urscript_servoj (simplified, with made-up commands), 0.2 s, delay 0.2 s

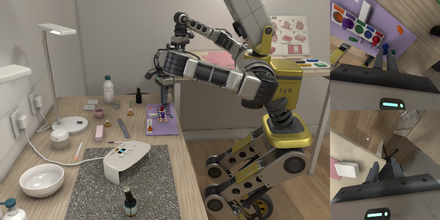R joints 100 72 -73 102 -81 115 -117, 386 -376 918, 0 0 -100, 50 87 0, 35. L joints 105 4 -103 83 107 -81 -73, 425 -49 800, 0 0 -100, 52 -86 0, 12. Torso joints 223. Base. Camera 240 1172 1314, 13 -90 -42, -99 -15 0
right: servoj([1.7472, 1.2606, -1.2743, 1.7848, -1.4057, 2.0075, -2.0464])
right: rq_move(174)
left: servoj([1.8352, 0.0679, -1.7950, 1.4533, 1.8630, -1.4069, -1.2659])
left: rq_move(228)
set_torso([0.223])
set_base([0.000, 0.000, 0.0000])

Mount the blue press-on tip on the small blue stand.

right: servoj([1.7469, 1.2601, -1.2746, 1.7840, -1.4067, 2.0065, -2.0471])
left: servoj([1.8125, 0.0658, -1.8073, 1.4542, 1.8423, -1.3889, -1.2624])
left: rq_move(234)
set_base([0.000, 0.000, 0.0003])
